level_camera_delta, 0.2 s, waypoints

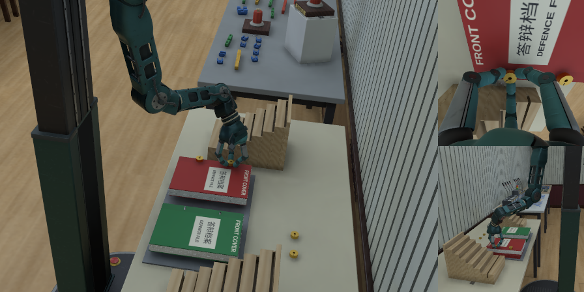R 102 1083 1474, -1 100 1, -83 -1 56, 19, tips 0 -19 152, 14 8 151, -16 9 151. Base. Camera 1900, 3 57 82, 100 -6 0

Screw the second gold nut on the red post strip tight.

R501500501499561500484t500515492i482489488m519489488 B500500500
